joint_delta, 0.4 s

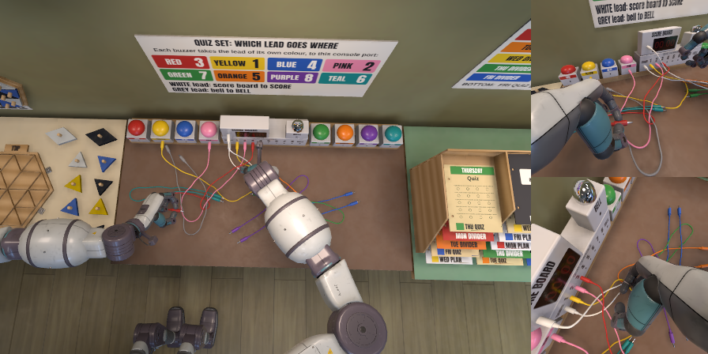R joints 95 64 -87 100 74 -68 135, 737 -350 110, 24 62 -74, 4 -77 -63, 10, tips 24 37 133, 26 80 136, 9 55 93. L joints 85 36 -94 121 20 -67 110, 597 -83 69, 3 -43 -90, -100 -6 -1, 0, tips 24 -40 133, 29 -65 136, 9 -56 78. Torso joints 492. Base. Camera 469 -406 1236, 22 0 -98, 3 -100 1

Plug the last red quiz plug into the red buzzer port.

R500500500499500500500499t500500500i500500500m500500500 L501502501502504500498500t501491496i501509495m500500500 B500500500
